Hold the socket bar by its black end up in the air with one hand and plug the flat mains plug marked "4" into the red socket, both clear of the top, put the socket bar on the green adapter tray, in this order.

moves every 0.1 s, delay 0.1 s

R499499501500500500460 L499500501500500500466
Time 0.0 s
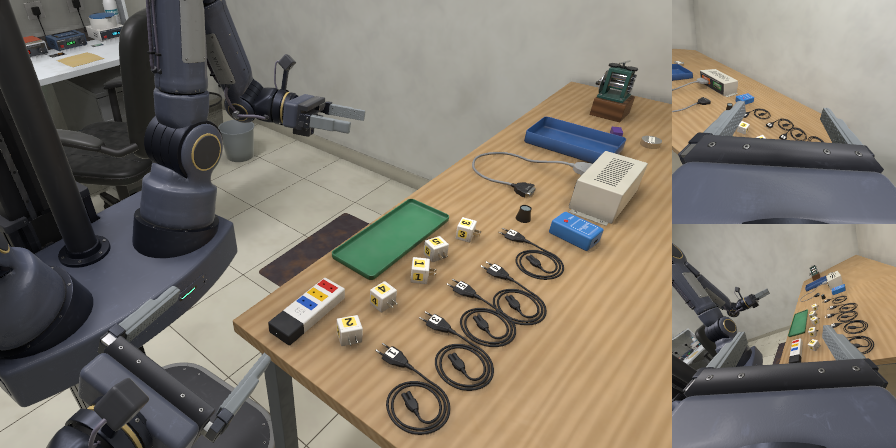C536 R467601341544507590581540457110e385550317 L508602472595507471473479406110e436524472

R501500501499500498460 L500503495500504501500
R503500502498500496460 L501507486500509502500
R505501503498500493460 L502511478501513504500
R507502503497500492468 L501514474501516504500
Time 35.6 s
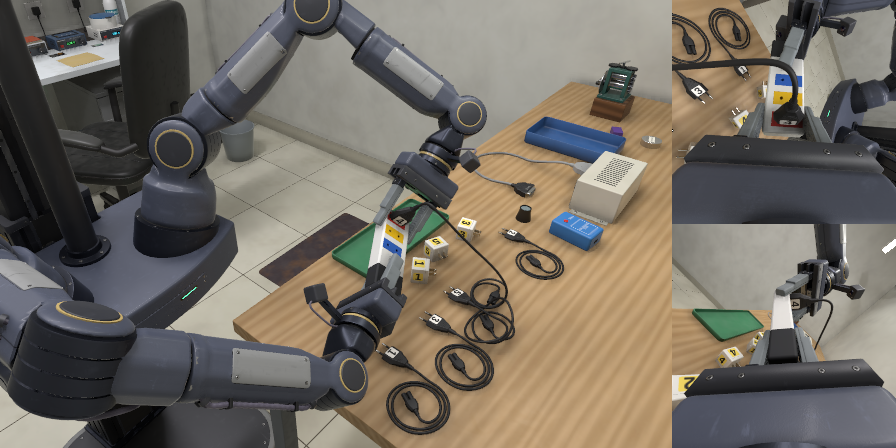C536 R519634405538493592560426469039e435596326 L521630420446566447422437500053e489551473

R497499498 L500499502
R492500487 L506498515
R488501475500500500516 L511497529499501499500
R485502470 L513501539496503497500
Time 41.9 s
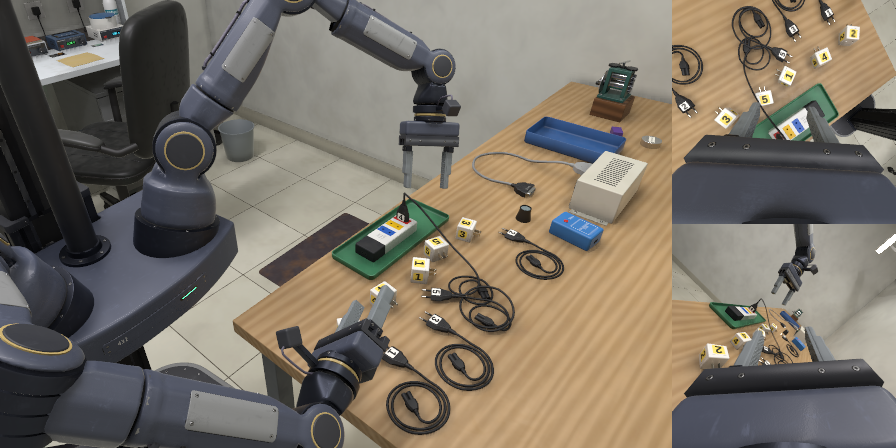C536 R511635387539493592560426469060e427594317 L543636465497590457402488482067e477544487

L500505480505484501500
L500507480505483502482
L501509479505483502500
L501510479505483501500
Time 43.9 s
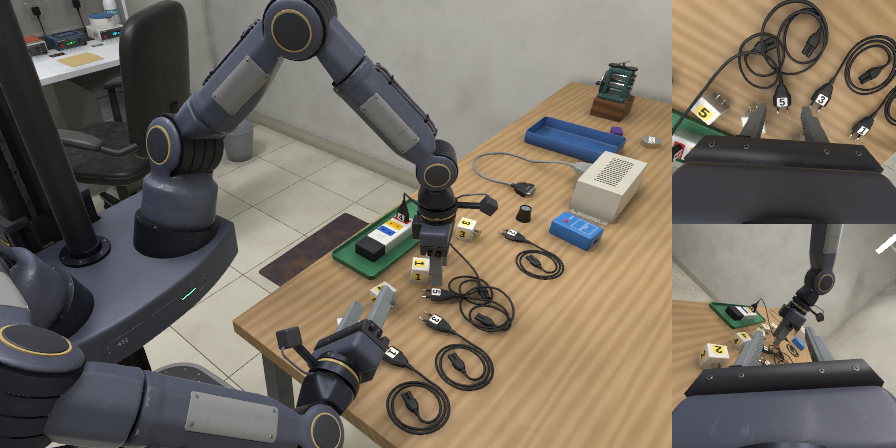C536 R511635387539493592560426469060e427594317 L547662429513599495469500405049e484548441

hold
hold
L500511500e505509489
L502523500500499500500e510517481
L502526499e511520482
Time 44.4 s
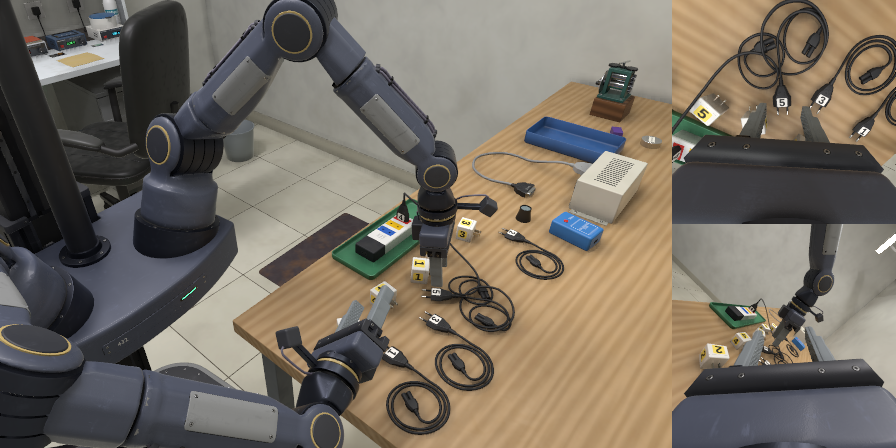C536 R511635387539493592560426469060e427594317 L547664429513599495469500405049e485549439

L502523500e510518486
L501519501e508515489
L500512500e506511493
L500506500
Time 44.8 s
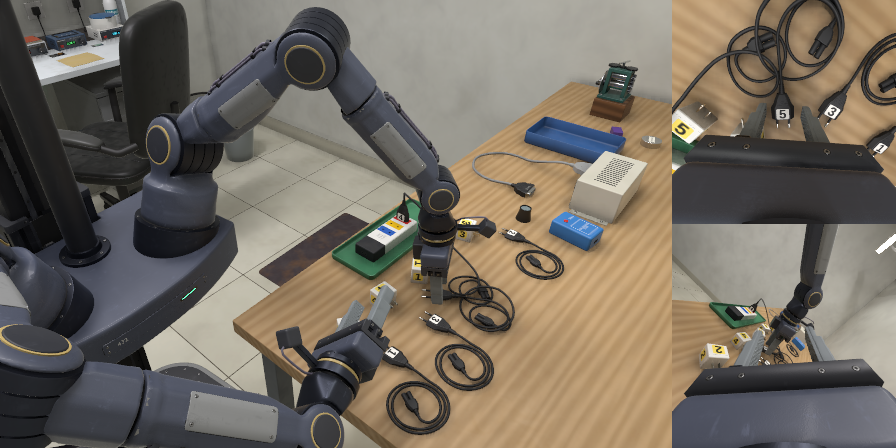C536 R511635387539493592560426469060e427594317 L548674429513599496469500405049e489556433

hold
hold
L499499500500500500460
L499499500500500500460
L499499500500500499460
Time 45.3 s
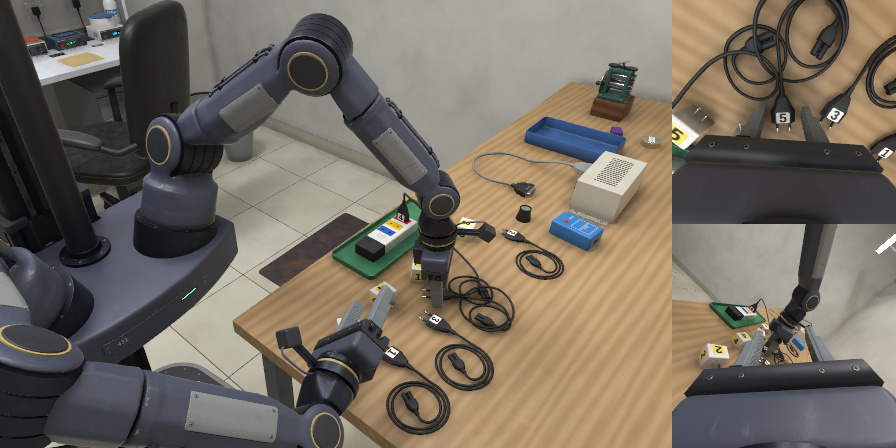C536 R511635387539493592560426469060e427594317 L548676429513599495469500405049e490558432

Le499502494
L499499500500500500463
hold
hold
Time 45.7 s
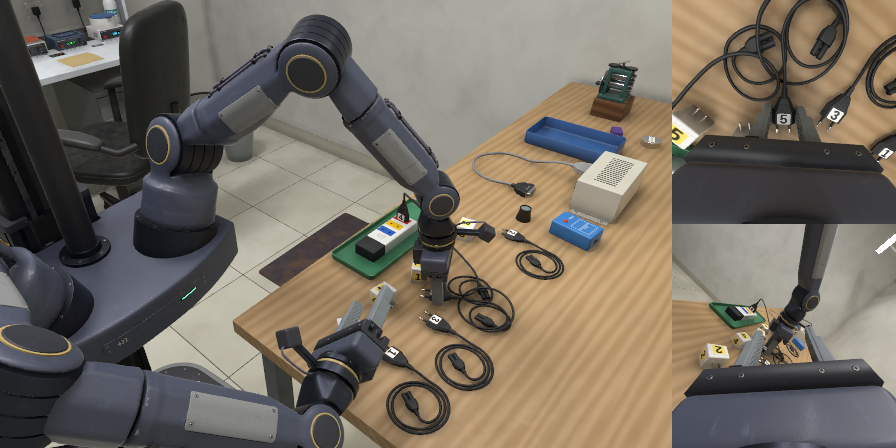C536 R511635387539493592560426469060e427594317 L548676429513599496469500405034e490558431

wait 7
L499500501
hold
hold
L502495501501506500500
L505490501501513500500
L506490500500516500500
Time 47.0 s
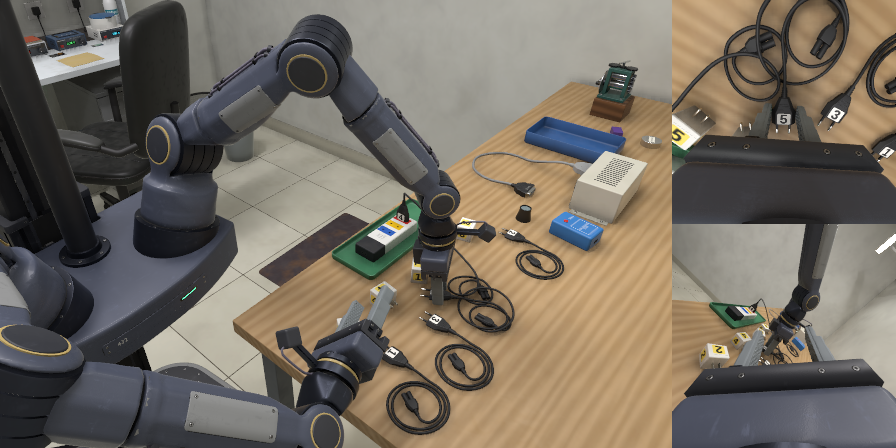C536 R511635387539493592560426469060e427594317 L549676429513599496466500406034e490558431

L507494501499518500500
L508498501499518500500
L507501501500518500500
L506503501500517499500
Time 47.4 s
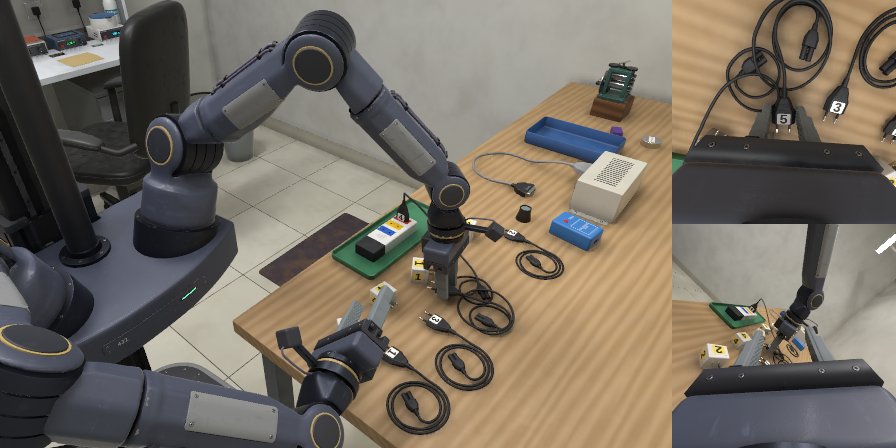C536 R511635387539493592560426469060e427594317 L552673429511599492443500418034e492558437

L505504501500515499500
L504503501500512500500
L503501500500509500513
hold
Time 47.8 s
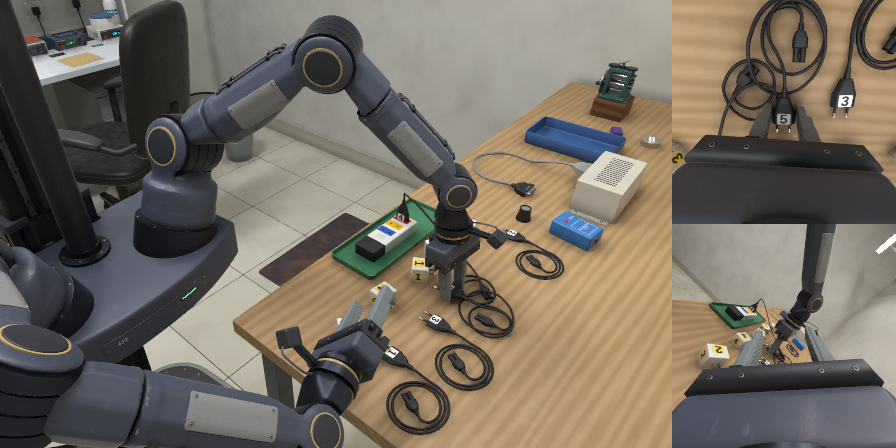C536 R511635387539493592560426469060e427594317 L555675430509599490426500433034e495560440

L500500500
hold
L499499500
hold
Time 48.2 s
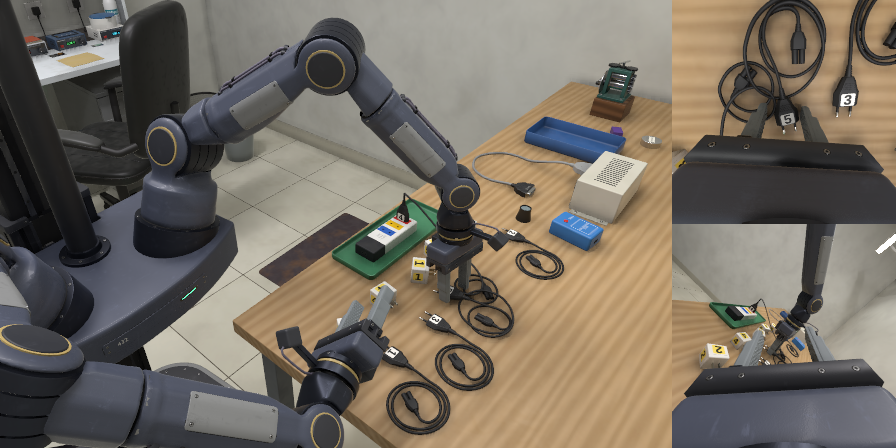C536 R511635387539493592560426469060e427594317 L556675430509599490423500436047e495561441

L499496501
L498484502
L496470503
L495459504
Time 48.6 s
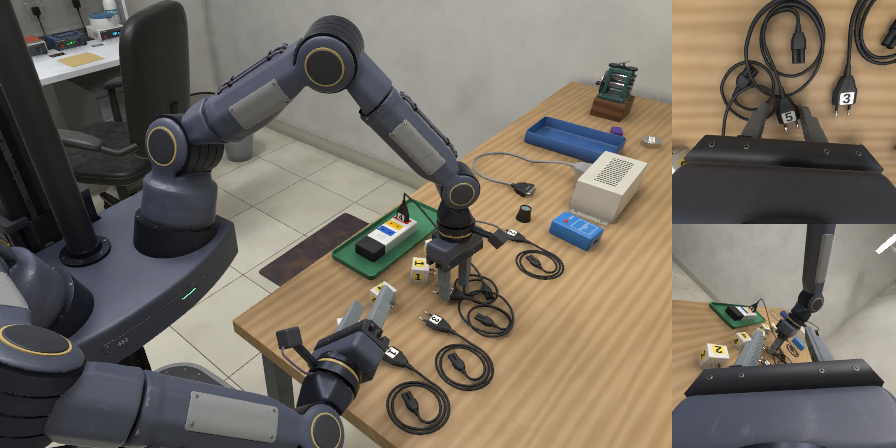C536 R511635387539493592560426469060e427594317 L556673430509599490424500436047e494559441

L495456505
L495460504
L496468503
L497482502
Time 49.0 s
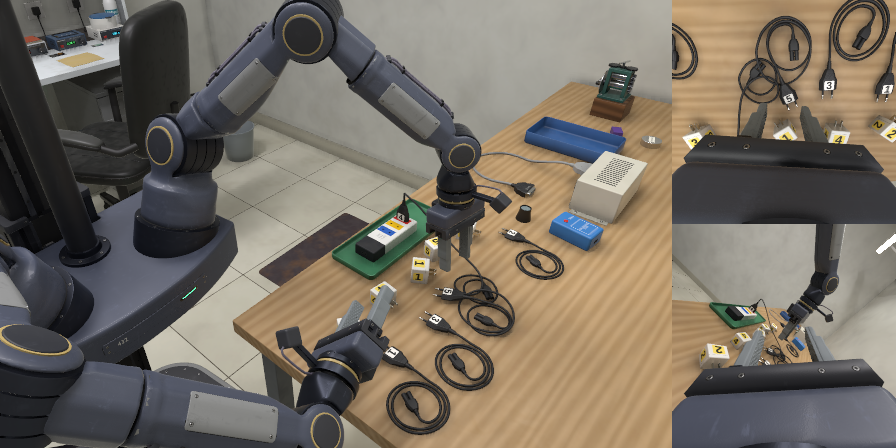C536 R511635387539493592560426469060e427594317 L554655432509599489424500436047e486549444

L499492501
hold
L499499500
hold
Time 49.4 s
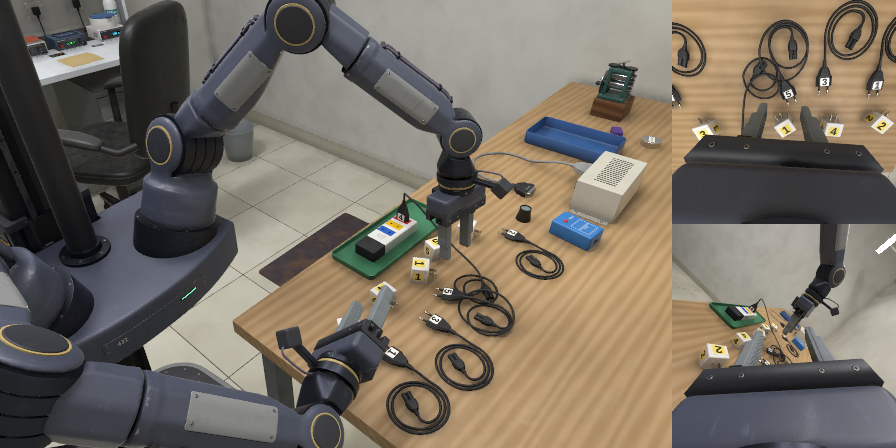C536 R511635387539493592560426469060e427594317 L553651433509599490424500436047e484547445

hold
L503505493496498497483
L507511485493496493500
L510514481491494490500
L512514478489494489500
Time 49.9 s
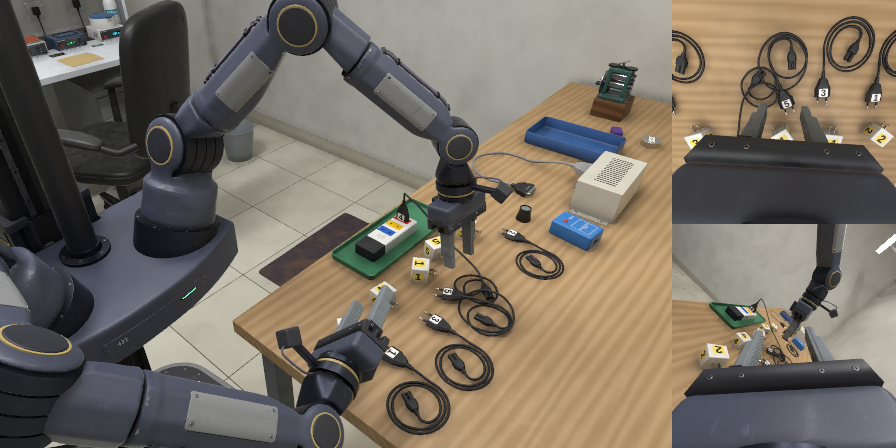C536 R511635387539493592560426469060e427594317 L556654428516597483426501432047e485547445

L512515478489494489500
L512517478489494489500
L513519478489494489500
L513522479490494490500
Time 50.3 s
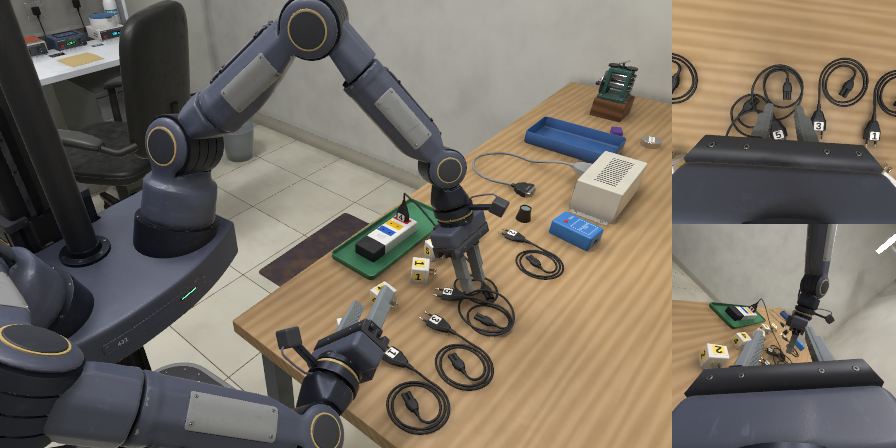C536 R511635387539493592560426469060e427594317 L562662419533590471433501426030e489551448

L511524484493496493500
L508526489
L506521494499499499500
L503515496
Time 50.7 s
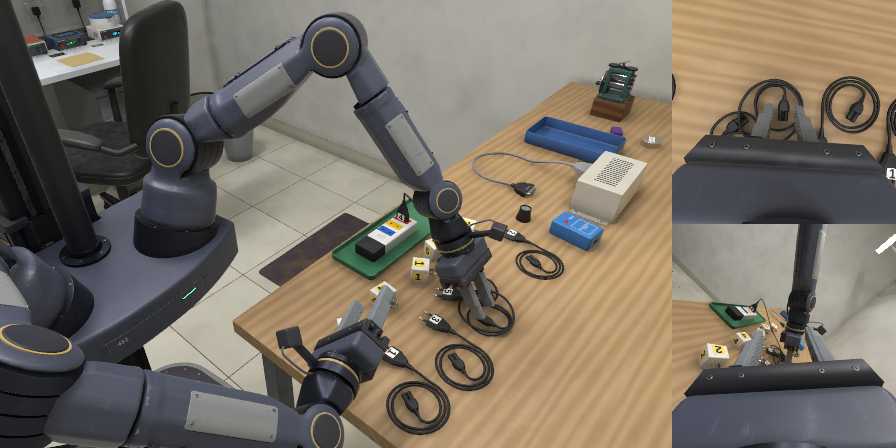C536 R511635387539493592560426469060e427594317 L567673413542584466437500423030e497560453

L501506498
hold
L499499500
L499500500500500500470
hold
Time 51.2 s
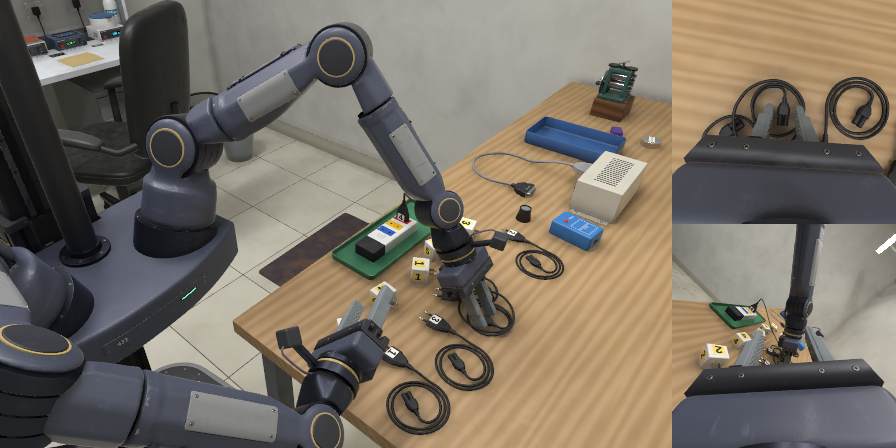C536 R511635387539493592560426469060e427594317 L568675412542584466437500422030e499564453

hold
hold
L499499500
hold
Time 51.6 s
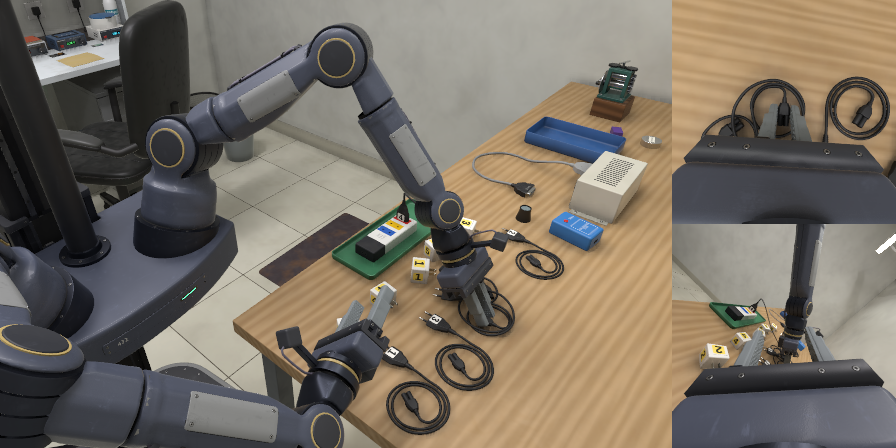C536 R511635387539493592560426469060e427594317 L568676412542584466437500422018e499564453

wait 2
L498498499500506500500
L497497498500512500500
L497496499500516499500e505507520
L496496498499518500500
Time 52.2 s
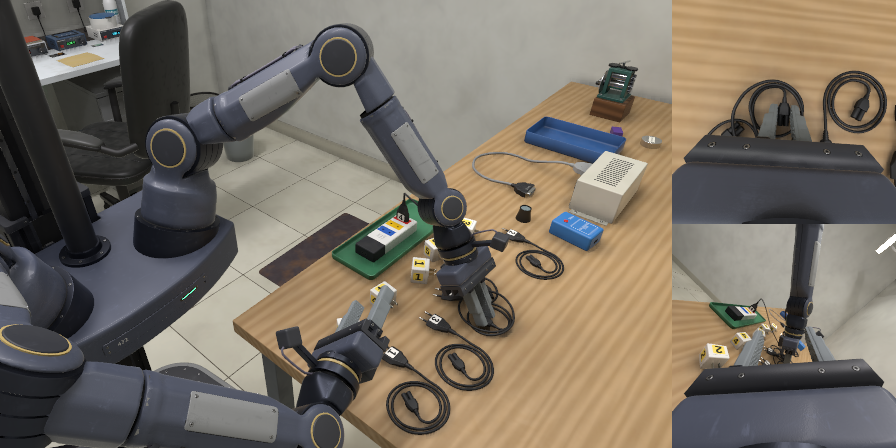C536 R511635387539493592560426469060e427594317 L567675411538584461429500430018e500565455

L496497498499518500500
L496499497500518500500
L496500497500518500500
L495500498500518500500
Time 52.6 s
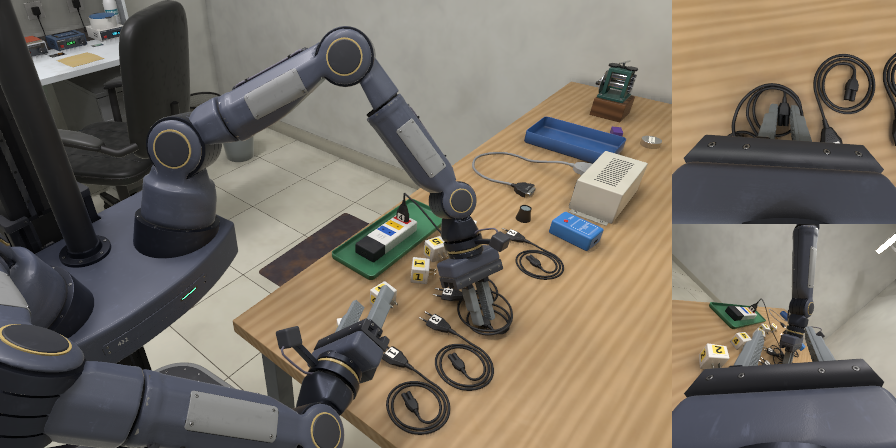C536 R511635387539493592560426469060e427594317 L566675410526584453412500452018e502568463

L495499498500518500500
L495500499500518500500
L495500498499517500500
L496500499499516500500
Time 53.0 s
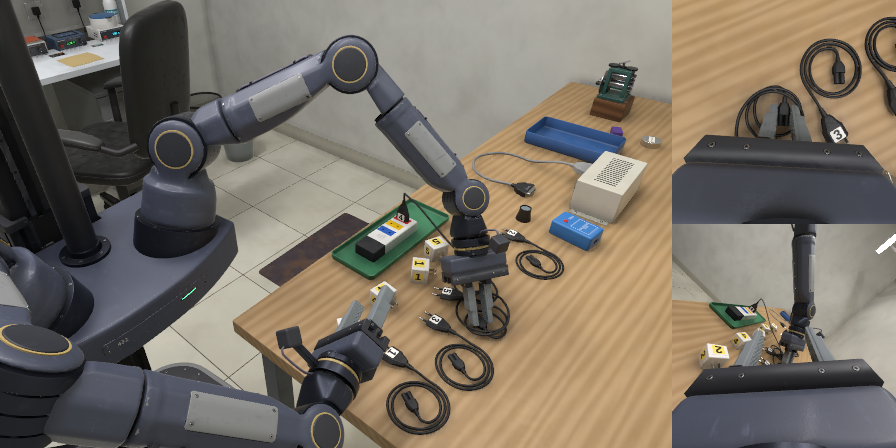C536 R511635387539493592560426469060e427594317 L564675410512584447403500478018e504572465

L496500499500512500500
L497499499500509500511
L498499499500505500500
hold
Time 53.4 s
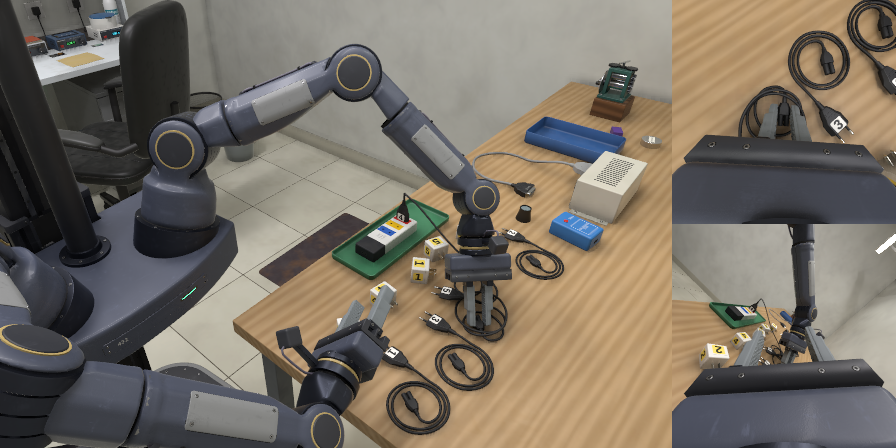C536 R511635387539493592560426469060e427594317 L563675409503584445400500494018e505576466

hold
hold
hold
L498497501
L498487506
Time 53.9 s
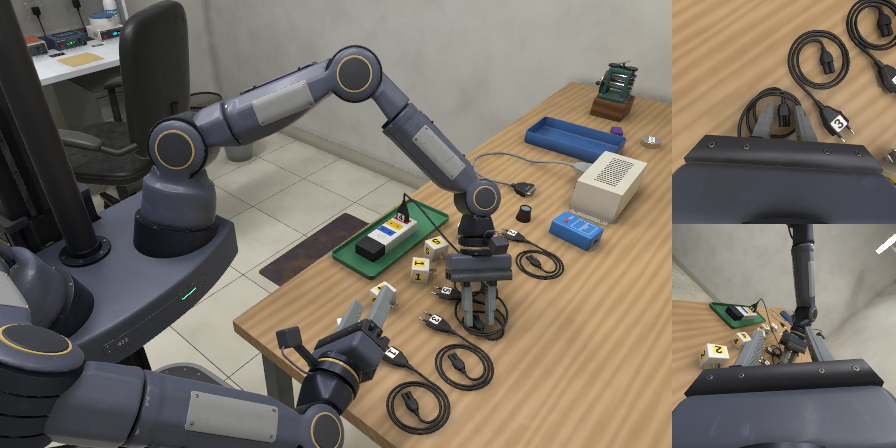C536 R511635387539493592560426469060e427594317 L563676409503584446400500494029e505577466

L499475511
L499466516
L498462518
L498461518500501500500
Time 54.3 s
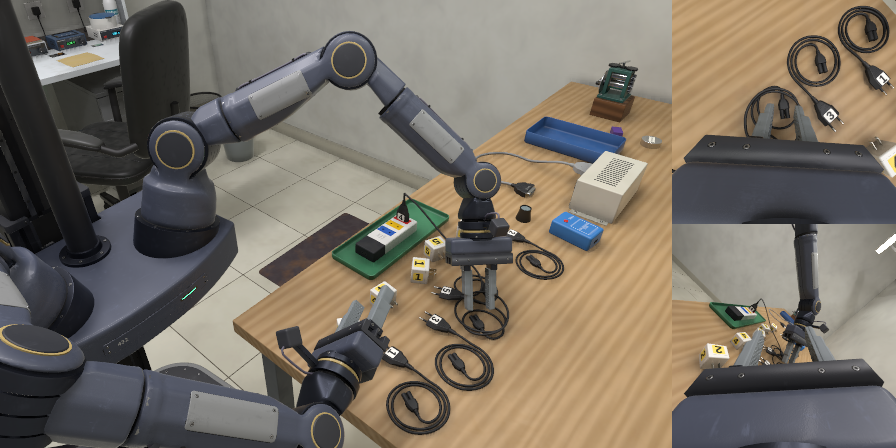C536 R511635387539493592560426469060e427594317 L563664415503584446400500494029e501567469

L498463517
L498467515
L498473512
L498485506
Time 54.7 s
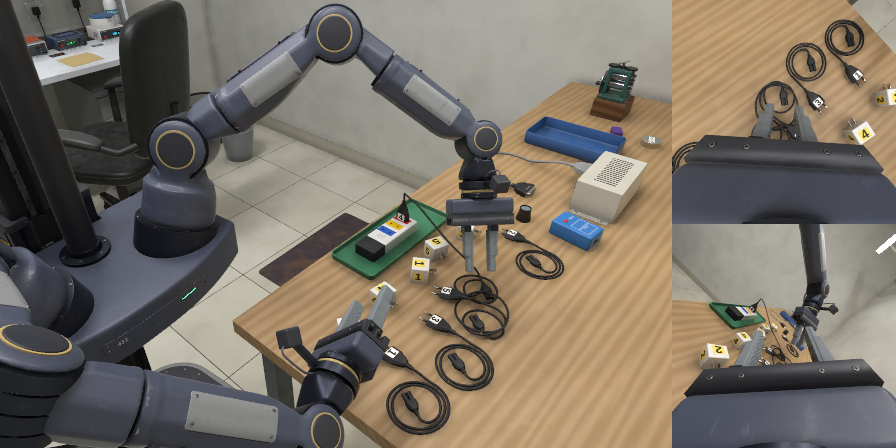C536 R511635387539493592560426469060e427594317 L563651421503584446400500495029e496561472

L499493502
hold
hold
hold
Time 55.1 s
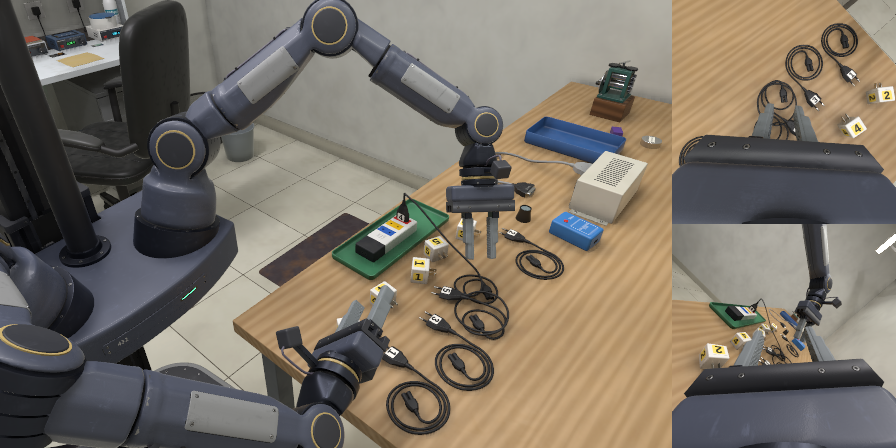C536 R511635387539493592560426469060e427594317 L563647423502584446400500495029e495559473

hold
L498489507500500500540
L498478514500500500540
L498473516500500500540
L498477514500500500537
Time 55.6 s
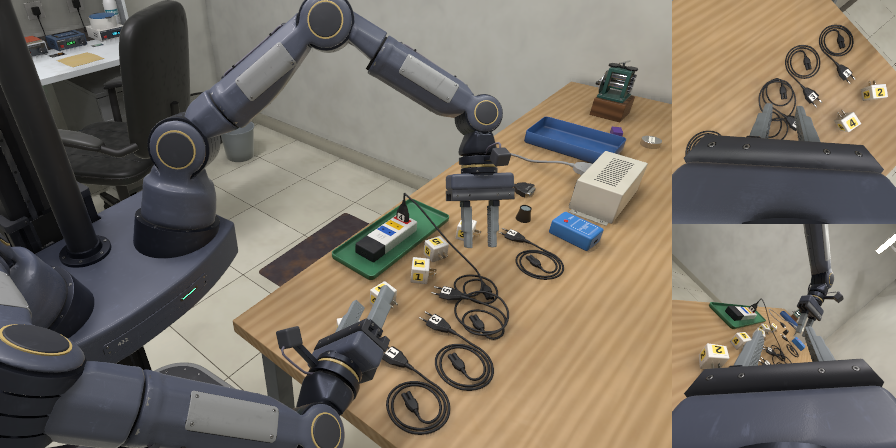C536 R511635387539493592560426469060e427594317 L562641427502584445400500495040e493557474

L499486509
hold
hold
hold
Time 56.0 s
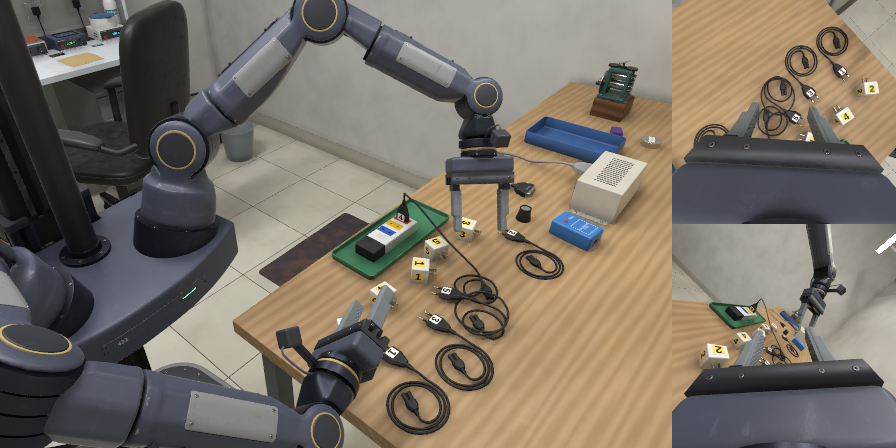C536 R511635387539493592560426469060e427594317 L562637430502584445400499495070e491554476

hold
hold
hold
hold
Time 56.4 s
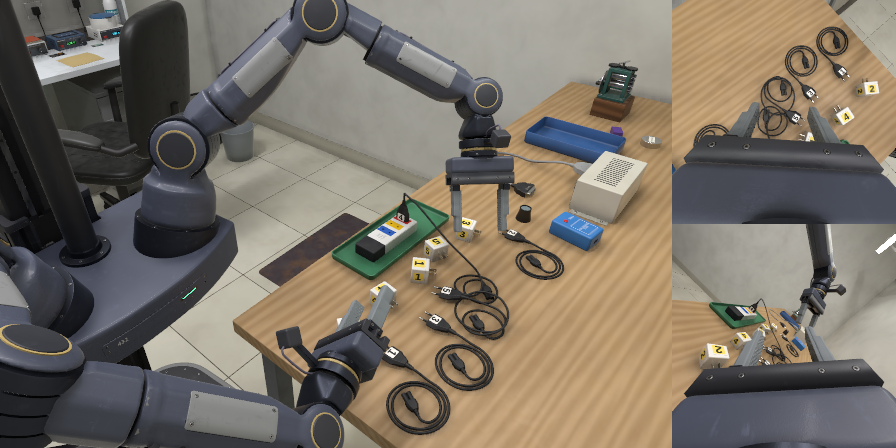C536 R511635387539493592560426469060e427594317 L562637430502584445400499495070e491554476

hold
hold
hold
hold
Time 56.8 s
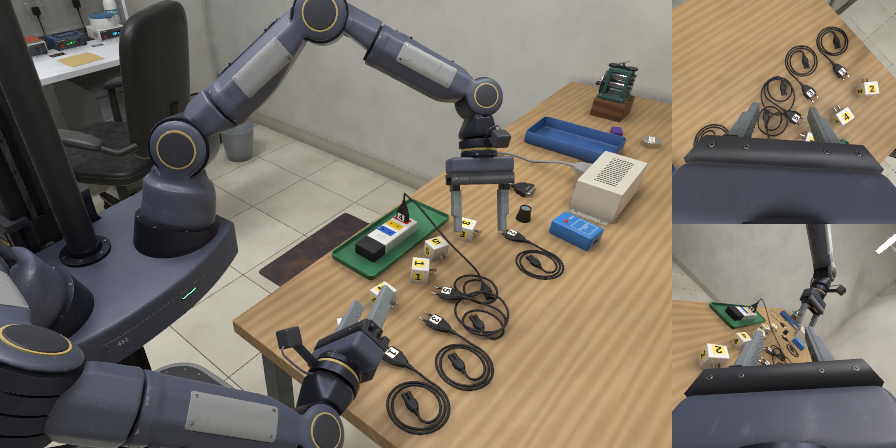C536 R511635387539493592560426469060e427594317 L562637430502584445400499495070e491554476

done
